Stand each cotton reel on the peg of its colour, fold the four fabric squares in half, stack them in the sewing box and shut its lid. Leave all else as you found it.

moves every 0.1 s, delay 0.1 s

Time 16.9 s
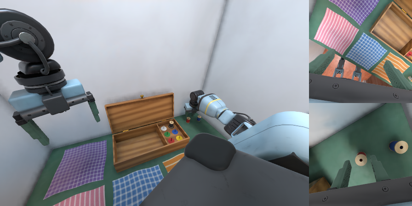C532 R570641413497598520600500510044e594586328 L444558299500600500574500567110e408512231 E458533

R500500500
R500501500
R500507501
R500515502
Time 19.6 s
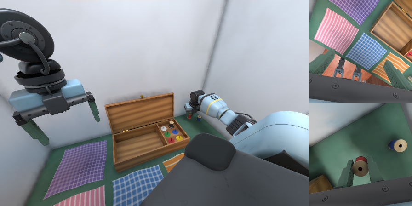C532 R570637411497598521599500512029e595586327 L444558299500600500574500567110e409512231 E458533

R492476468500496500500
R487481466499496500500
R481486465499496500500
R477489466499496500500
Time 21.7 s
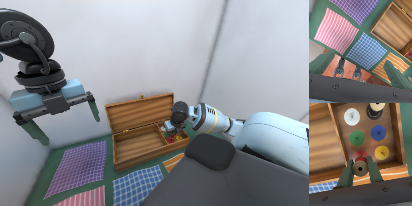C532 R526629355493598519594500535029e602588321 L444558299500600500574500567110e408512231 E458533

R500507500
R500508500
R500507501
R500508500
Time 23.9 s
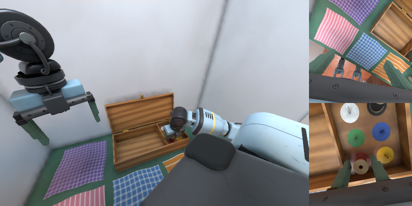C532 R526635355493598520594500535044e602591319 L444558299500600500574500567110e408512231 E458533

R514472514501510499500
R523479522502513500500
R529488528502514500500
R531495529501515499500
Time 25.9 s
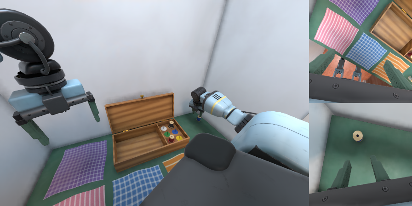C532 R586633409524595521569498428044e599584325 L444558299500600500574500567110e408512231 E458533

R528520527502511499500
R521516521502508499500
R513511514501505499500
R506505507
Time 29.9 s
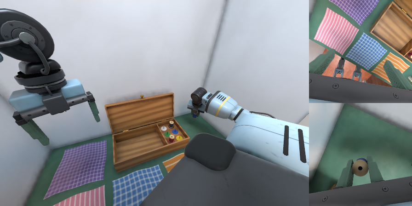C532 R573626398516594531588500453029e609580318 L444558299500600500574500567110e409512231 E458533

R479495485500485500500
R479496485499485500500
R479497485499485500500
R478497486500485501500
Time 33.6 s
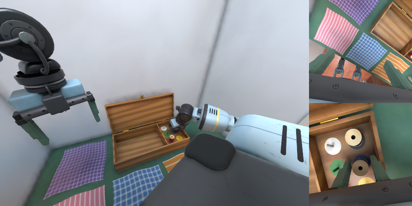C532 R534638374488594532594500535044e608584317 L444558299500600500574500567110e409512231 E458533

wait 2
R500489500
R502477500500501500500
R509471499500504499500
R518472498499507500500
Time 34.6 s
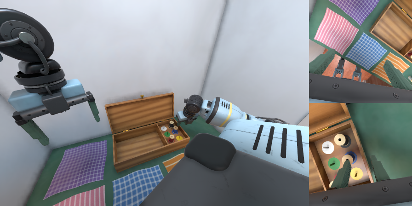C532 R549624372493595532598501519044e616584308 L444558299500600500574499567110e409512231 E458533

R543504494498514499500
R544505494498515500500
R544507493498515500500
R543508492498514499500
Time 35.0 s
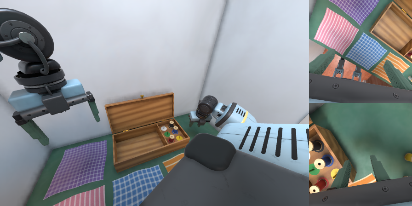C532 R569626370499596529600502497044e619591295 L444558299500600500574499567110e409512231 E458533

R542508492498514499500
R541509492498514499500
R541512492499513499500
R540515491499511500500
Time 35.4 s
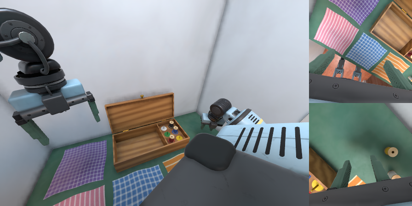C532 R587630366506596526597500476044e621595285 L444558299500600500574499567110e409512231 E458533

R538520491499510500500
R534521491499510500500
R525517493499507500500
R516512495499504499500
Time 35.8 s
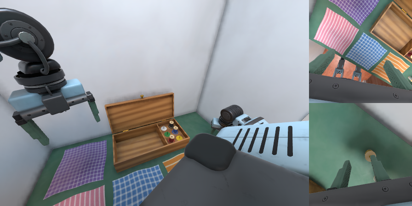C532 R603638362509597523592501461044e621598276 L444558299500600500574499567110e408512231 E458533

R508506498
R502501500500501500500
hold
hold
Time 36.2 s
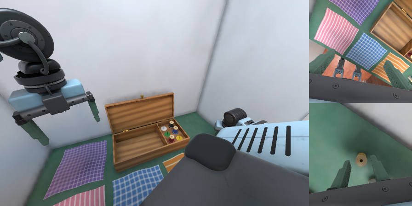C532 R607640361510597522591500459044e621599275 L444558299500600500574500567110e409512231 E458533

R500505500
R500510500
R500515501
R500518501
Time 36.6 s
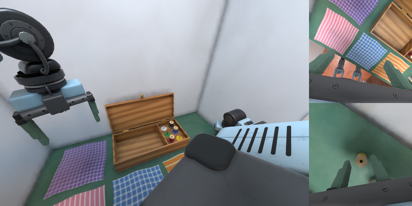C532 R607643361510597522591500459044e620600275 L444558299500600500574500567110e409512231 E458533

R500519500
R500518500e499502498
R500514500
R500509500
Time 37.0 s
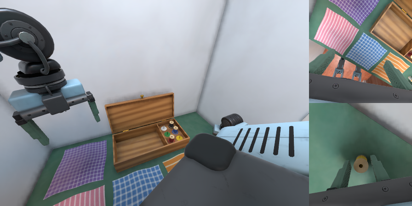C532 R607651362510597522591500459044e619601275 L444558299500600500574500567110e409512231 E458533

hold
hold
R500500500
hold
R500500499500500500495
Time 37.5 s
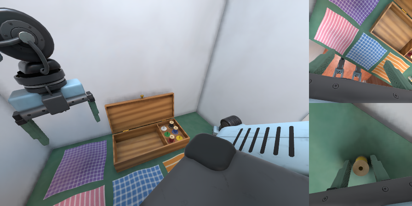C532 R607653362510597522591500459044e619601274 L444558299500600500574500567110e409512231 E458533

hold
R500500500500500500495
hold
R500500500500500500495
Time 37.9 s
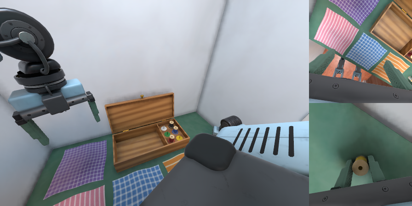C532 R607653362510597522591500459034e619601274 L444558299500600500574500567110e409512231 E458533

R500500500
R500500500500500500495
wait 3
R500489500
R499477500
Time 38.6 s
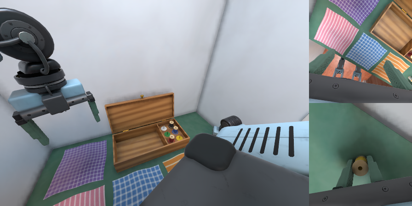C532 R607652361510597522591500459030e620601274 L444558299500600500574500567110e409512231 E458533

R496468501500497500500
R490465502500494500500
R480468502500491500500
R470473503499490500500
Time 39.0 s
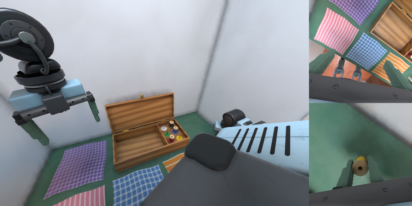C532 R603638362509597523593500464029e622597277 L444558299500600500574500567110e409512231 E458533

R464478503499489500500
R461482503500487500500
R460484502500486500500
R460486501500485501500
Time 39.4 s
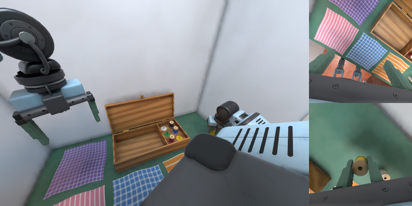C532 R587629363505597524598499482029e621594286 L444558299500600500574500567110e409512231 E458533

R459488500500485501500
R459490499500486500500e498488523
R458493499500485500500
R457495499500485501500
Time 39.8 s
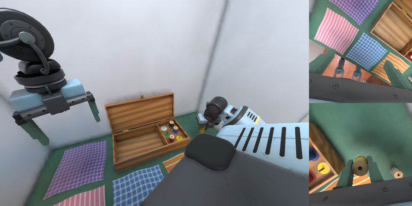C532 R569624363500597524600499505029e620589296 L444558299500600500574500567110e409512231 E458533

R457498498500487501500
R457502497500488501500
R458506496499488501500
R461509496500488501500
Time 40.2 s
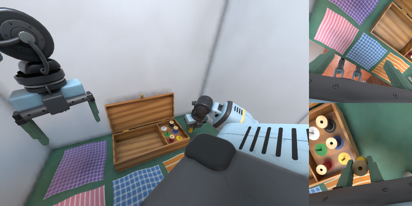C532 R552623362495597524597499523029e617585305 L444558299500600500574500567110e409512231 E458533

R474512498500492500500
R487513499500496500500e496490510
R495508499e500495503
R499503500
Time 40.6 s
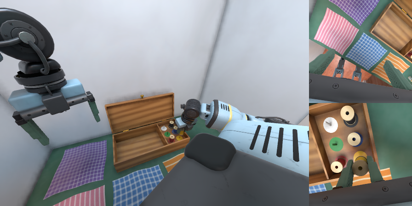C532 R540628360492597523594499535029e614578314 L444558299500600500574500567110e409512231 E458533

R500501500
hold
hold
hold
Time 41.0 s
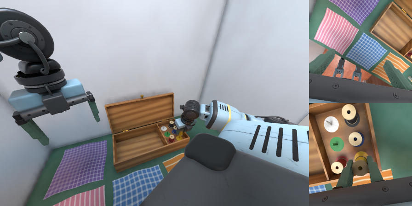C532 R540629360492597523594499535029e614577314 L444558299500600500574500567110e409512231 E458533

R500503500
R500507499
R500508499
R500508500
R500508500
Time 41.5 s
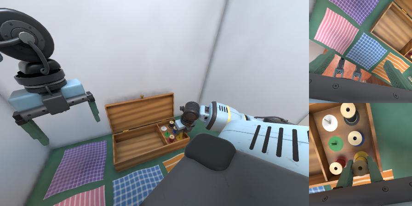C532 R540632360492597523594499535029e614578314 L444558299500600500574500567110e409512231 E458533

R500509500
R500510500
R500510500
R500509500
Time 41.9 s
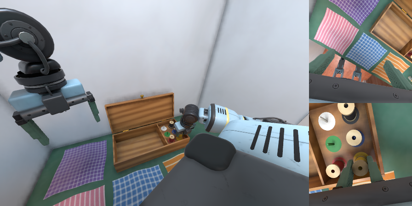C532 R540636360492597523594499535029e613579314 L444558299500600500574500567110e409512231 E458533

R500508500
hold
hold
hold
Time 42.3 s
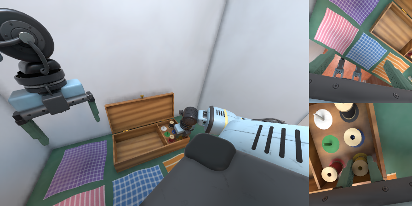C532 R540638360492597523594499535029e613580314 L444558299500600500574500567110e409512231 E458533

R500500500500500500515
hold
hold
hold
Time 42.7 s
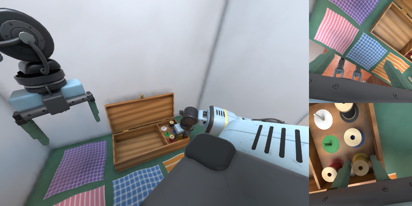C532 R540638360492597523594499535044e613580314 L444558299500600500574500567110e409512231 E458533

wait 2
R500489500
R501477500
R509470498499503500500
R520470496499506500500
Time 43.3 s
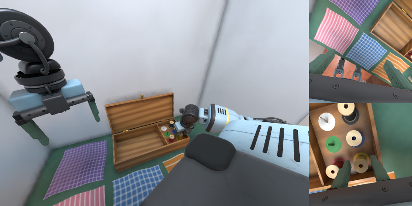C532 R540632360492597523594500534044e615579313 L444558299500600500574500567110e409512231 E458533

R532480493499508500500
R540492491499509500500
R543499489500511500500
R544503488500512499500
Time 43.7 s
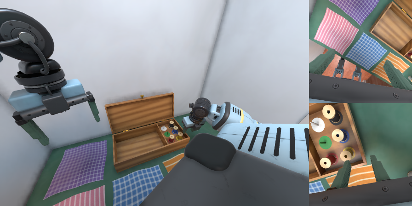C532 R553624358494597522597501524044e619586302 L444558299500600500574499567110e409512231 E458533

R544506486499512499500
R542507485499511500500
R542508485499511500500
R541509485499512499500
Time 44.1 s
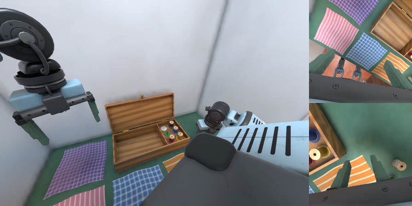C532 R574627351498597522600501505044e623594279 L444558299500600500574499567110e409512231 E458533

R540512484499511499500
R539516484499510500500
R536521484500509500500
R532524484500508499500
